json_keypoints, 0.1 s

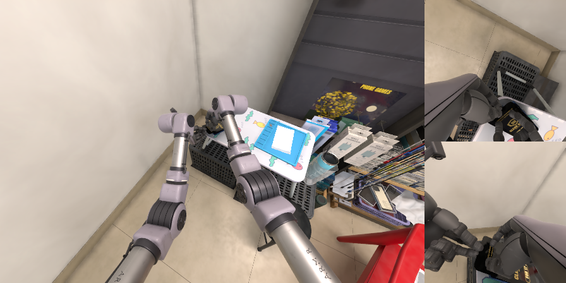R 737 -20 607, -14 24 -96, 93 38 -4, 12, tips 16 27 124, 22 65 125, 5 43 74, -11 40 66, -27 37 59. L 717 15 602, 49 -82 -31, 9 -31 95, 0, tips 15 -44 124, 21 -53 126, 5 -52 125, -12 -43 56, -28 -40 51. Base. Head -3 53. Camera 234 -4 1150, 60 -3 -80, -5 -100 0
{"right": {"points": [753.6, -49.4, 722.0, 722.3, -26.0, 607.4, 751.7, -14.1, 606.2], "thumb": [15.8, 27.5, 124.0], "index": [22.1, 65.0, 125.4], "middle": [5.0, 43.4, 74.3], "ring": [-11.3, 39.8, 65.7], "little": [-27.0, 37.4, 59.2]}, "left": {"points": [658.7, 112.5, 639.7, 717.9, 11.5, 611.7, 716.1, 17.6, 592.8], "thumb": [15.2, -43.6, 124.3], "index": [20.9, -53.3, 125.9], "middle": [5.0, -52.2, 125.4], "ring": [-11.8, -42.8, 55.7], "little": [-27.7, -40.1, 50.6]}, "base": [0.0, 0.0, 0.000], "head": [-0.052, 0.929]}

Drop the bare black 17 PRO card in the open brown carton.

{"right": {"points": [754.3, -51.5, 720.0, 722.7, -28.3, 605.4, 753.2, -16.0, 604.2], "thumb": [15.0, 27.2, 124.0], "index": [22.0, 65.6, 125.5], "middle": [5.0, 43.5, 74.6], "ring": [-11.3, 39.8, 65.8], "little": [-27.0, 37.4, 59.3]}, "left": {"points": [656.9, 115.7, 640.6, 716.1, 14.6, 612.7, 714.2, 20.7, 593.8], "thumb": [19.3, -71.8, 110.2], "index": [18.9, -33.2, 116.0], "middle": [5.0, -35.5, 115.0], "ring": [-11.7, -42.8, 55.6], "little": [-27.4, -39.7, 51.2]}}
